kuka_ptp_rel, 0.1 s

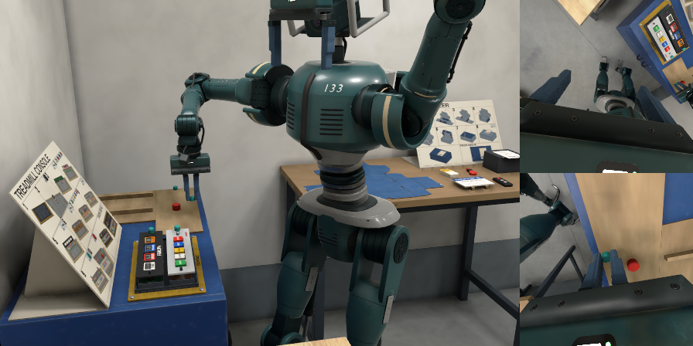R joints 98 95 -117 141 -105 79 -8, 254 -338 967, 0 0 -100, 82 -58 0, 14. L joints 157 30 -121 84 -37 105 -134, 378 172 1386, 0 0 -100, 0 -100 0, 110. Torso joints 474. Base. Camera 1129 798 1472, -68 -67 -30, -70 72 -2

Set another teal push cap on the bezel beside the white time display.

R: PTP_REL {A1 -0.19, A2 -5.77, A3 0.73, A4 -2.11, A5 1.36, A6 -0.79, A7 3.41}
R: GRIP(0.0)
L: PTP_REL {A1 0.07, A2 0.05, A3 0.02, A4 0.09, A5 0.02, A6 0.00, A7 0.05}
